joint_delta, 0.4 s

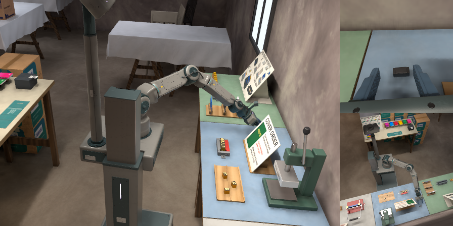R joints 31 79 -42 67 -1 -3 -126, 479 -685 60, 16 -80 -58, -98 -20 1, 54. Torso joints 589. Base. Camera -1305 -347 1107, 86 11 -50, 16 -99 6

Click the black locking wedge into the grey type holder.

R508516496479501501503500 B500500500
